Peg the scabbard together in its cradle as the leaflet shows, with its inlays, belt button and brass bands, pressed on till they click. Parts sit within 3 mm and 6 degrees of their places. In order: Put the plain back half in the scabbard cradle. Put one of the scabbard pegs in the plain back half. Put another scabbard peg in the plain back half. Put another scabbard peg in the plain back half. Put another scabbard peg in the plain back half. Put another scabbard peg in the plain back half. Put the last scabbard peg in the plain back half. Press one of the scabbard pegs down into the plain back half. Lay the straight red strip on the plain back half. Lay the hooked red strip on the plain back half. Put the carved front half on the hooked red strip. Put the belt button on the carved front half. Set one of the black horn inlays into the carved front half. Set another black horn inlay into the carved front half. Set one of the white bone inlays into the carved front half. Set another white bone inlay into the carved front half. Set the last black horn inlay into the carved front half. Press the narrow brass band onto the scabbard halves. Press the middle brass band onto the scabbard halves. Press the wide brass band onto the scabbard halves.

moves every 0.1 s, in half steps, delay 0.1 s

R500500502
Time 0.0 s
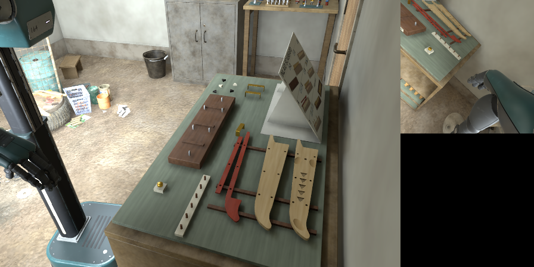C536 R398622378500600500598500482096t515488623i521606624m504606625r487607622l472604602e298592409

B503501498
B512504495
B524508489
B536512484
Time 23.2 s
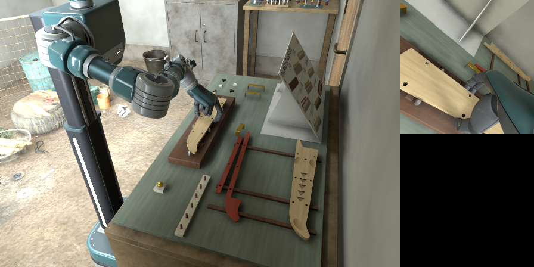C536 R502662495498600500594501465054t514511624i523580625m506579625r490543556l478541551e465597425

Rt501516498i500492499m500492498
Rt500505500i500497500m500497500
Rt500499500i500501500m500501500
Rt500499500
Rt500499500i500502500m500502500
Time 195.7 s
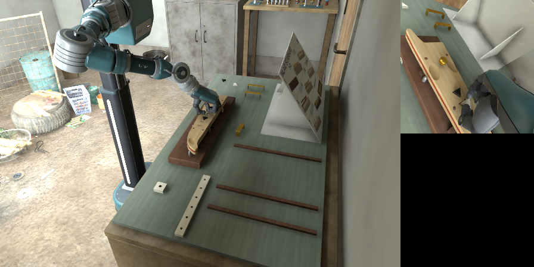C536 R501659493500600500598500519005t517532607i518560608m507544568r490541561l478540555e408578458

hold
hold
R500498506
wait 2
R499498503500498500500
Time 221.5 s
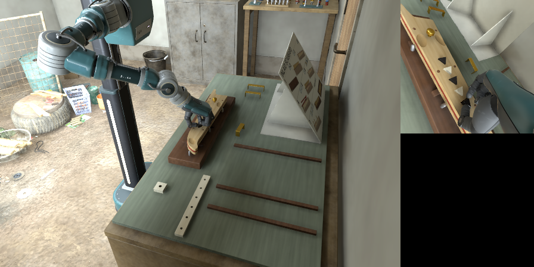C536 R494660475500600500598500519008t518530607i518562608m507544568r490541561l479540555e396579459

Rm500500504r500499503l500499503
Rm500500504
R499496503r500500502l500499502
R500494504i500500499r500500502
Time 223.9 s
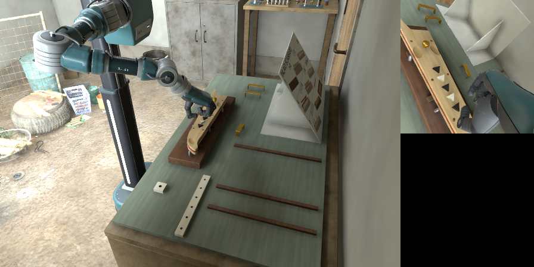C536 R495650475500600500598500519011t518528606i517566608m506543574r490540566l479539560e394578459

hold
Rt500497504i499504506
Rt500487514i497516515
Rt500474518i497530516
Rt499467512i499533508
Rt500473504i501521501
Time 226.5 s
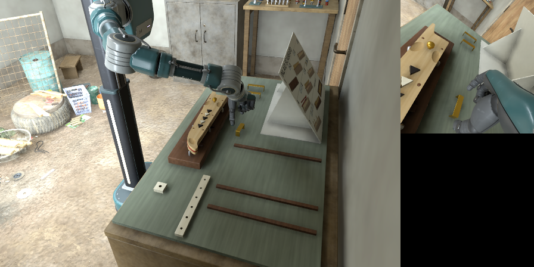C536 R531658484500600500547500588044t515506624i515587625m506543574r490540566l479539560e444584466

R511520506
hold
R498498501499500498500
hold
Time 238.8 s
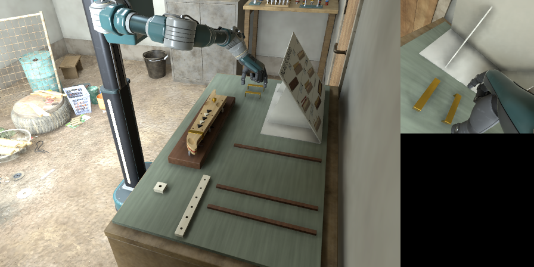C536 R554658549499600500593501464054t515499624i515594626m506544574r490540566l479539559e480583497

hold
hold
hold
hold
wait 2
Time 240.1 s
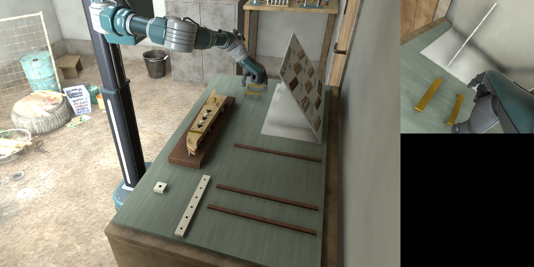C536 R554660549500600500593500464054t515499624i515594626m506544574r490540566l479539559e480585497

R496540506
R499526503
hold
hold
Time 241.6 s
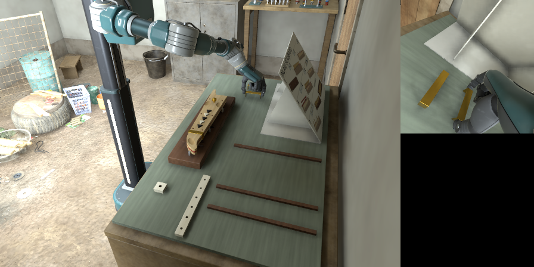C536 R553668549500600500593500465042t515508625i515586626m506544573r490540565l478540558e481588498

Rm500500497r500500497
Rt502534494i503466494m500500497r500500497l501501498
Rm500500497l500500498
Rm500500497r500500497l500500498
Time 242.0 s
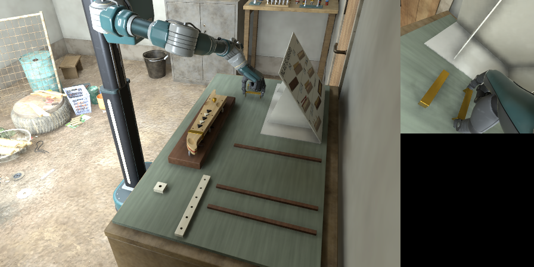C536 R553668549500600500593500465040t515509625i515586626m506544569r490540561l479540555e481588498

Rm500500497r500500497l500500498
R498492501
R497480499m500500497r500501497l500501498
R487460490
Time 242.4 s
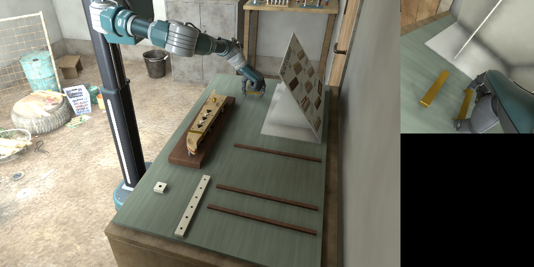C536 R553667549500600500594500465040t515509625i515586626m506544566r491540559l479540553e481587498

R468442474
R447434455m500501498r499501499l500501499e459456441
R431438442e443454428
R423446434
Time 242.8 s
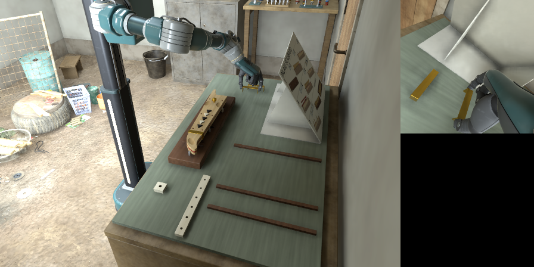C536 R545656542501600500593499465041t515509625i514586626m506544563r490541557l478541552e473579486

R422452430r500502499e420466427
R419458429e414466432
R417464430
R415472429501498502500
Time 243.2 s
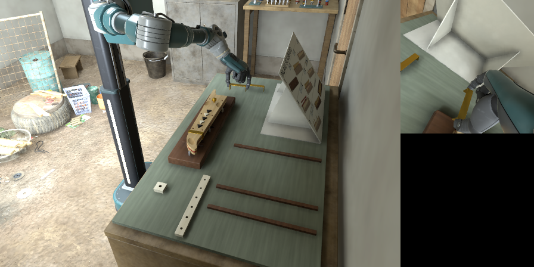C536 R529646527501600500593499464041t515509625i514586626m506545562r490543556l478542551e455572471

R414482427
R416494426e384498454
R419512427
R434530445
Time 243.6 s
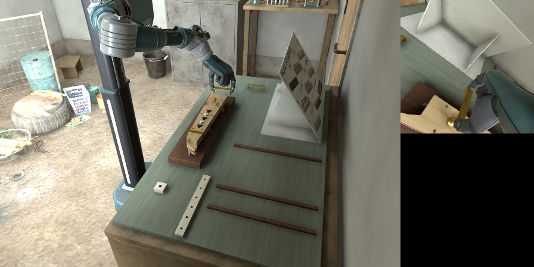C536 R512644511501600500594499465041t515509625i514586626m506545562r490543556l478542551e431572461

R456544466
R479540487
R495522498
hold
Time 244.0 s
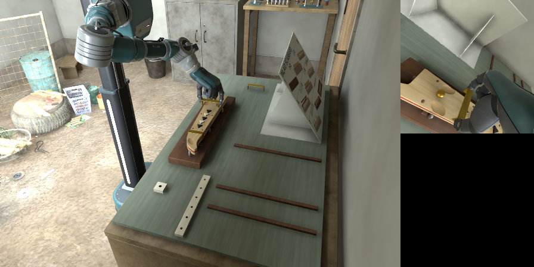C536 R504651504500600500594500465041t515509625i514586626m506545562r490543556l478542551e424576459

hold
hold
hold
R496502502
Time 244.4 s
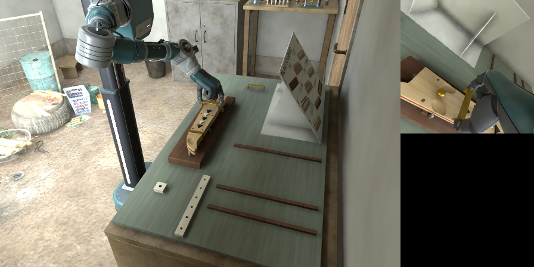C536 R504651504500600500594500465041t515509625i514586626m506545562r490543556l478542551e424576459

R496508500500502500500
R496514500
R497516503
R500516506
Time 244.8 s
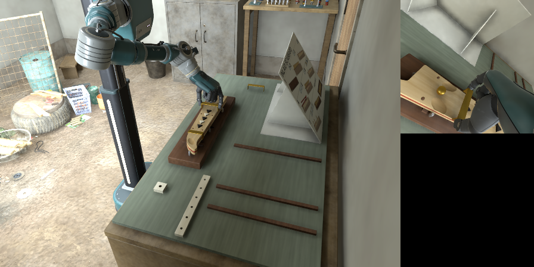C536 R504654504500600500593500464041t515509625i514586626m506545562r490543556l478542551e424577459

R502516510
R503514514
R503514514
R502514510e511498500
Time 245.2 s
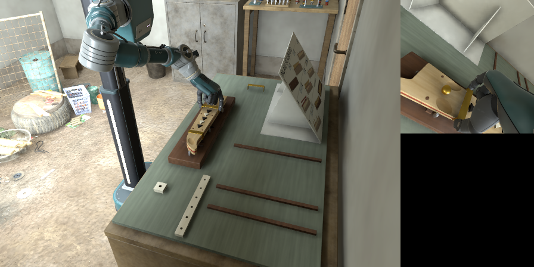C536 R505658506500600500594500465041t514509625i514586626m506545562r490543556l478542551e427579460

R500514504e502500499
R499512503e500506500
R498514501500500500500e497506499
R498518501
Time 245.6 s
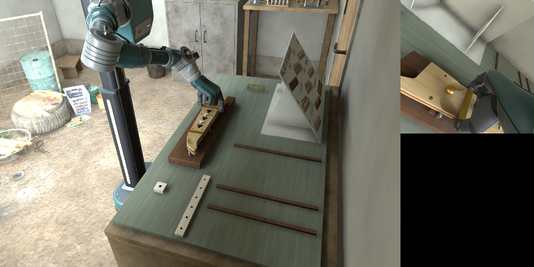C536 R505659506501600500594499465041t514509625i514585626m506545562r490543556l478542551e428579460

R498522501
R498522501
R498518501501500502500
R498512501
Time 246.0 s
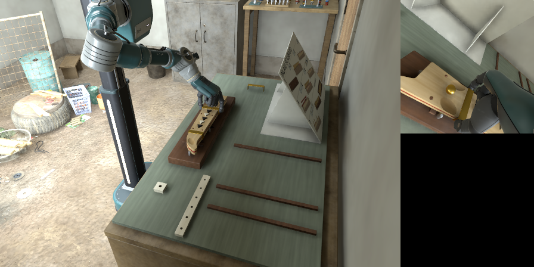C536 R505659506501600500594499465041t514508624i514585625m506545562r490543556l478542551e428579460

R498504501
R498500501
R498496501
R498494501
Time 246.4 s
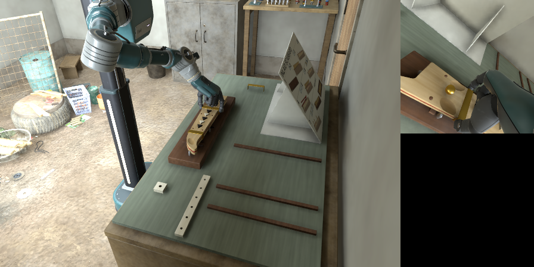C536 R505659506500600501594500465041t514508625i514585625m506545562r490543556l478542551e427579460

R498490501
hold
hold
hold
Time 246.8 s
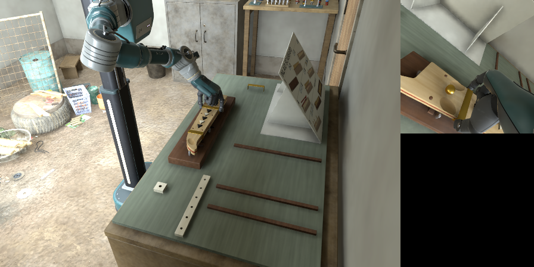C536 R505658506500600500594500465041t514508625i515585625m506545562r490543556l478542551e427579460

hold
R500500504
R498504505t502526497i503475497
R497504503t501509500i501491500
R499500503t500499500i500501500
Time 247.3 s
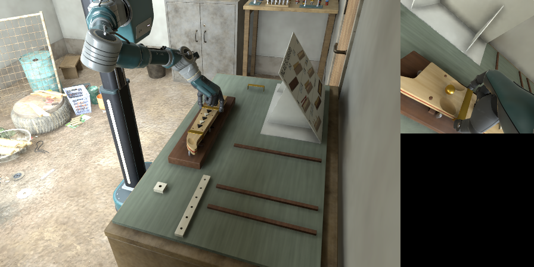C536 R505659506500600500594500465042t515508625i515585626m506545562r490543556l478542551e427579460

Rt500499500i499501500
Rt500499500i500502500
Rt500499500i500502500
Rt500495500i500505500m500500502r500499501l500499501
Rt500494500i500505500m500499506r500499502l500500503
Rt500496500m500499508r500498506l501498505
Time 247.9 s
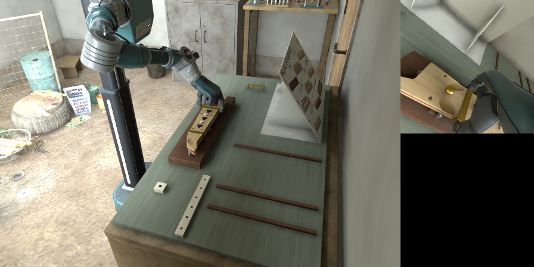C536 R505659506500600500594500465052t514501625i515592626m506544566r490542557l478541553e427579460

Rm500499507r500499504l500499503
R499496503t500496500i500504500m500500506r500499507l501498504
R499484503t500495500i500506500r500499505
R502470506l501499503
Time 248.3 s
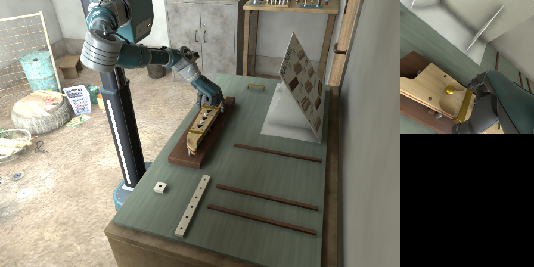C536 R505658506500600500594500465058t514497625i515597626m506543573r490541564l479539557e427579460

R515458522t501498500
R534454540r500500501e548474513
R556460563l500500501
R570472577
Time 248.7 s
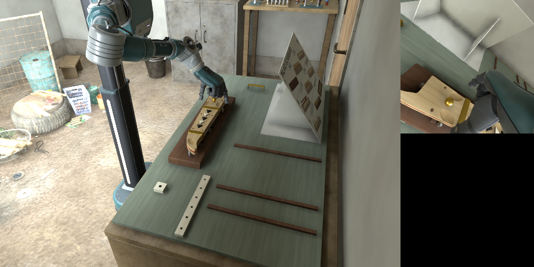C536 R511649513500600501594500465061t515495625i515599626m506544574r490540566l479539559e436574462

R577484587
R577490588e610496559
R575496588e604494564
R574500586497500499500
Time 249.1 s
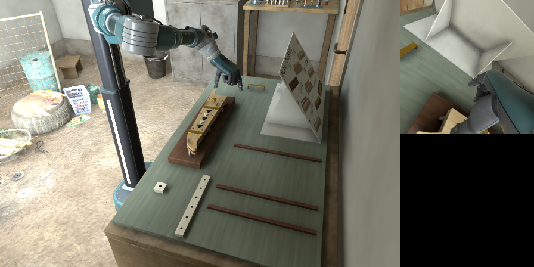C536 R527647531500600501594500465061t515495625i515599626m506544574r490540566l479539560e459573474

R574506586
R577510588
R576514586e575516584
R576520586e570520588
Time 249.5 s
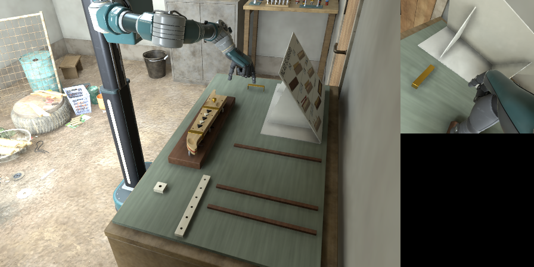C536 R543649548499600500594501465061t515495625i515599626m506544574r490540566l479539560e476576491

R573526585
R567534579
R550540559e535536570
R532542537e523528551
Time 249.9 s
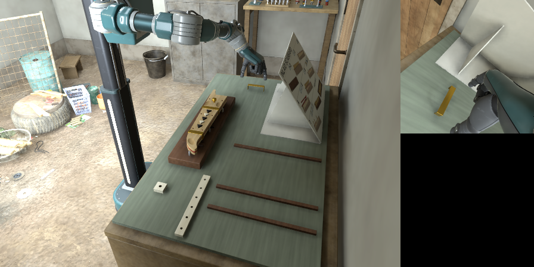C536 R557656564499600500594501465061t515495625i515599626m506544574r490540566l479539560e487583508

R513528516
hold
hold
hold
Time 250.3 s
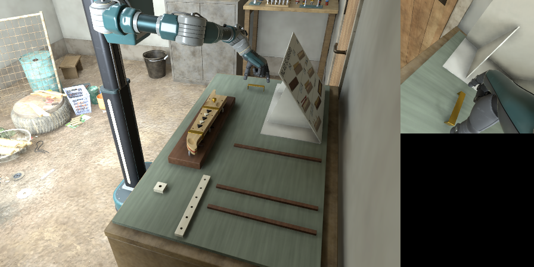C536 R559659566500600500594500465061t515495625i515599626m506544574r490540566l479539560e488585511

hold
hold
R499522503
R501544502500502500500
R499548503
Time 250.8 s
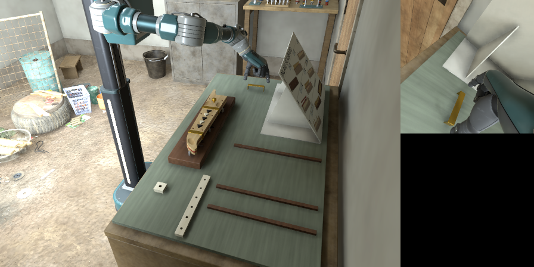C536 R559664566500600500593500464061t515495625i515599626m506544574r490540566l479539560e488588512

R501532502
R499516503
hold
hold
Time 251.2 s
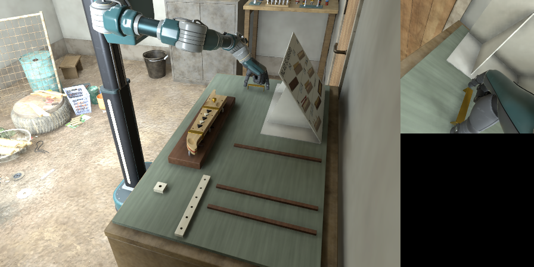C536 R559668565500600500593500464061t515495625i515599626m506544574r490540566l479539560e488591513

Rt500502500i500498500
Rt500504500i500496500
Ri500496500
Rt499504500i500496500
Rt499504500i500496500
hold
Rt500503500i500497500
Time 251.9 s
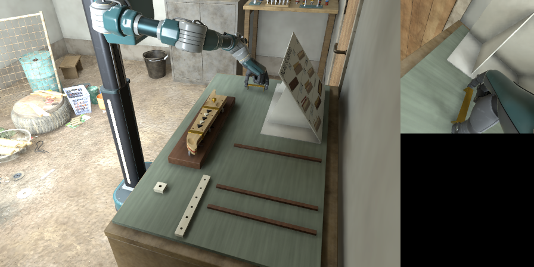C536 R559668566500600500593500464051t515501625i515591626m506544574r490540566l479539560e488591513

Rt500503500i500497500
Rt500499500i500501500
Rt501512500i501489500m500500499r500500499l500501499
Rt501525499i502475499m500500497r500500497l501500497
Rt502534496i503466496
Rm500500497r500500497l501500497
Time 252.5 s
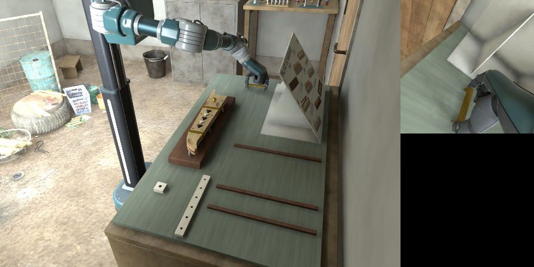C536 R559668566500600500593500464047t515504625i516589626m506544571r490540564l479539557e488591513

Rt502535495i502466495m500500497r500500497l501500497
Ri502465495m500500497r500500497
Rm500500497r500500497l500500498
hold
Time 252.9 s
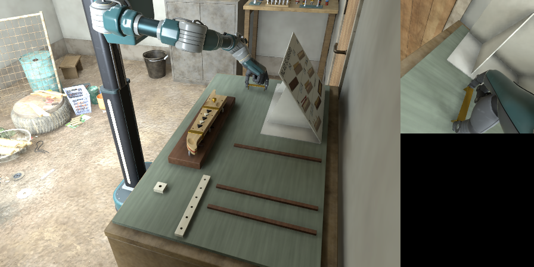C536 R559668566500600500593500464046t515505625i515589626m506544567r491540560l479539554e488591513

Rm500500497r500501497l500501498
R496488500
R492478497m500500497
R475464482m500501498r499501498l500501499e489472468
R456456466e478466446
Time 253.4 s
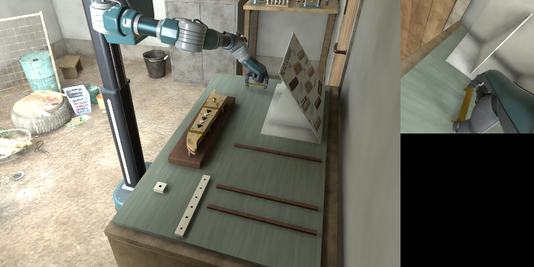C536 R558666565500600500593500464046t515505625i515589626m506544564r491541558l479540552e487588510

R440452449e466462427
R429456443m500501499r500502499l500501499e458466422
R426460440e453462422
R426462440
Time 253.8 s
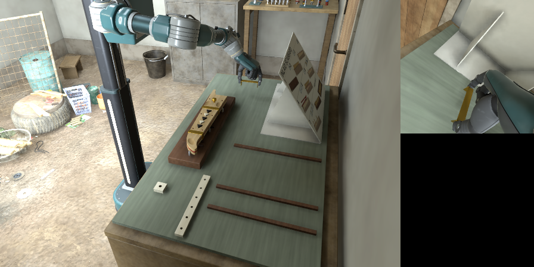C536 R546656554500600500593500464047t515505625i515589626m506545563r490542556l478541551e479580494

R423468439
R422468437
R420474437e426478429
R420480437e421480433
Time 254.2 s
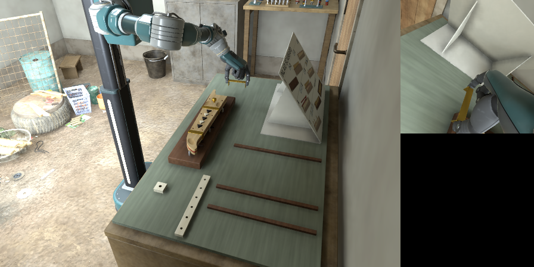C536 R530650541501600500593500464047t515505625i515589626m506546562r490543556l478542551e465575479

R420490437e416484437
R426502441e417498445
R443516456e437506463
R464528476
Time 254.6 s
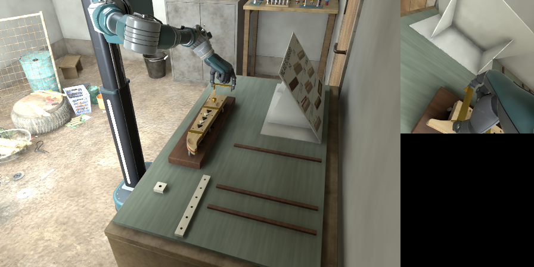C536 R515648528501600500593500464047t515505625i515589626m506546562r490543556l478542551e450574468

R485520491
R496508500
hold
hold
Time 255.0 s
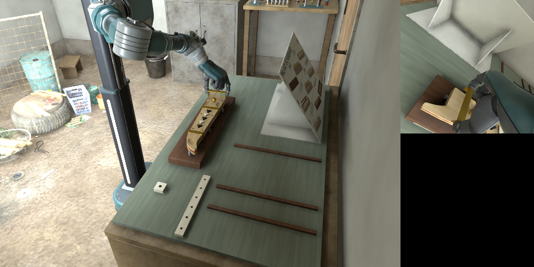C536 R512652525500600500593500464047t515505625i515589626m506546562r490543556l478542551e448576467

R497502503504500498500
R497506503506500498500
R497512503
R497516503
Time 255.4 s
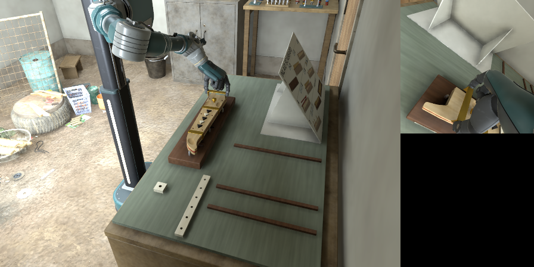C536 R512653525501600502593500464047t515505625i515589626m506546562r490543556l478542551e447577467

R501516508
R503514512
R503514514
R503514512
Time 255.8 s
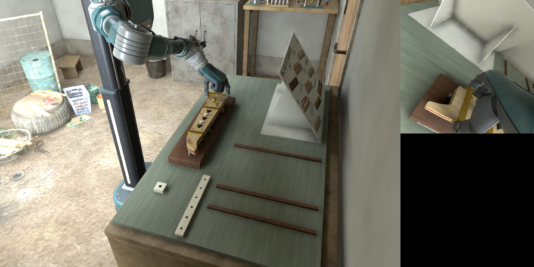C536 R512656527501600502593500464047t515505625i515589626m506546562r490543556l478542551e449579468

R501514508
R500512504
R499512503
R499510503
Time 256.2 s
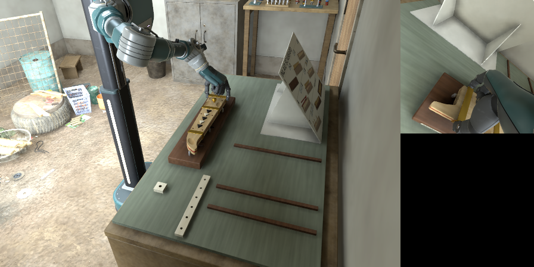C536 R513659527501600502593500464047t515505625i515589626m506546562r490543556l478542551e450581468

R497514503
R497518503
R497522503
R496522502e503504501
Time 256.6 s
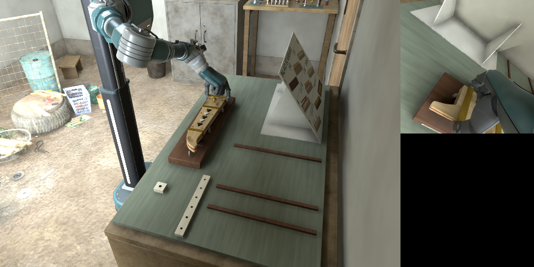C536 R513660528502600502593499464047t514505624i515589626m506546562r490543556l478542551e450582469

hold
hold
R496512502
R496508502
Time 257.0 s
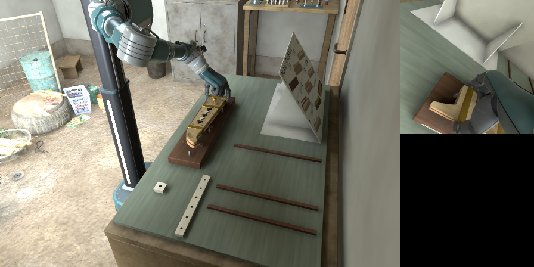C536 R513660528502600502593499464047t514505624i515589626m506546562r490543556l478542551e451581469

R496504502
R496498502
R496494502
R497494503
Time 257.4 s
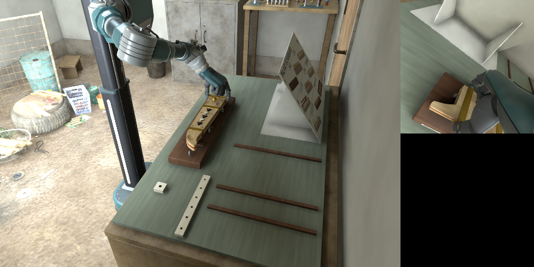C536 R513659527501600502593500464047t514505624i515589626m506546562r490543556l478542551e450581468

R497492503
R497490503
R499490503
hold
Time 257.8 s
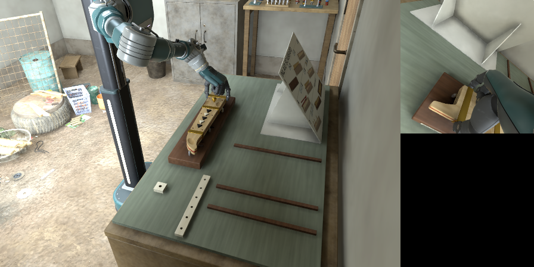C536 R512658527501600502593500464047t514505624i515589626m506546562r490543556l478542551e450580468

hold
hold
R500502504
R500506504t502526498i502474498
R499504503t501509500i501491500
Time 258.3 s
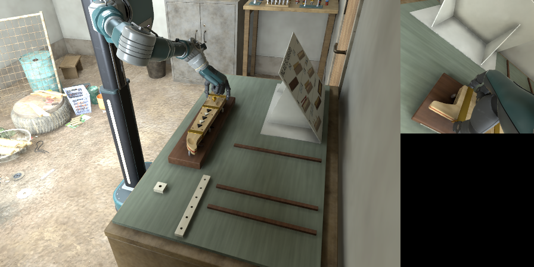C536 R513659527501600502593500464047t514505624i515589626m506546562r490543556l478542551e450581468

Rt500499500i500501500
Rt500499500i500501500
Rt500498500i500501500
Rt500498500i500502500
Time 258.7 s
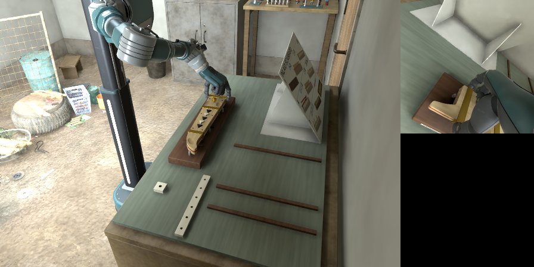C536 R513659527501600502593500464052t514501624i515592625m506546562r490543556l478542551e450581468

Rt500494500i500505500m500499502r500499501l500499501
Ri500506500m500498506r500499502
Ri500503500m500498507r500498506l500499504
Rt501500500m500499507r500499504l500499504
R499498503m500500506r500499507l501499506
